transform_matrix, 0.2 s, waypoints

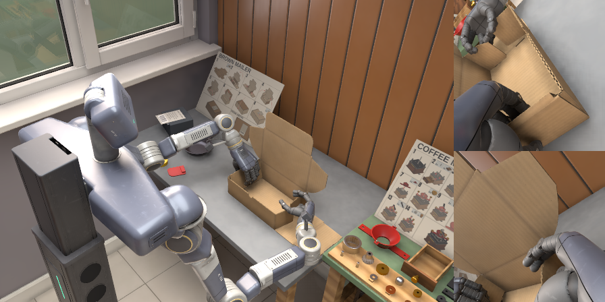R 582 -185 86, 15 98 -13, 99 -14 7, 49, tips 19 16 125, 23 80 125, 10 79 125, -10 41 64, -21 40 58. L 588 36 36, 10 2 -100, 7 100 3, 19, tips 14 -32 123, 21 -66 125, 4 -67 124, -13 -66 122, -28 -67 109. Base. Camera -392 -818 1175, 57 55 -61, 70 -72 1
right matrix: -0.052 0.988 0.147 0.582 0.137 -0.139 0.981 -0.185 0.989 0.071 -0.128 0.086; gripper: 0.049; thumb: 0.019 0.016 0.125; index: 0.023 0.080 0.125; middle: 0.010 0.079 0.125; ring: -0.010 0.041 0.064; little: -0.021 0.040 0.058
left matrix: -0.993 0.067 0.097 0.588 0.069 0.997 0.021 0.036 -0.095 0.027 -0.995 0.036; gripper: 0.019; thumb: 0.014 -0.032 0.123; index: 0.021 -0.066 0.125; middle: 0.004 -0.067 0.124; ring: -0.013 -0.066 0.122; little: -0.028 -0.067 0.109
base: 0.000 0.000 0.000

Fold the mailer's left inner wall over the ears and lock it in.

right matrix: -0.013 0.990 0.142 0.583 0.132 -0.139 0.982 -0.183 0.991 0.031 -0.129 0.077; gripper: 0.050; thumb: 0.015 0.014 0.124; middle: 0.007 0.079 0.125; little: -0.021 0.040 0.057
left matrix: -0.994 0.075 0.082 0.589 0.071 0.996 -0.053 0.039 -0.086 -0.047 -0.995 0.033; gripper: 0.002; thumb: 0.017 -0.052 0.117; index: 0.021 -0.053 0.122; middle: 0.004 -0.059 0.122; ring: -0.012 -0.061 0.121; little: -0.028 -0.065 0.109
base: 0.000 0.000 -0.001
